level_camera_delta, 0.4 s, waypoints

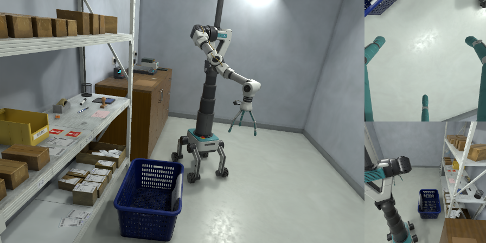R 466 601 1542, 0 100 0, 92 0 40, 175, tips 0 -96 200, 83 48 200, -83 48 200. Base. Camera 1355, 4 35 94, 99 -10 0

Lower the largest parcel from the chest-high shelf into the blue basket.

R500500500 B464475543
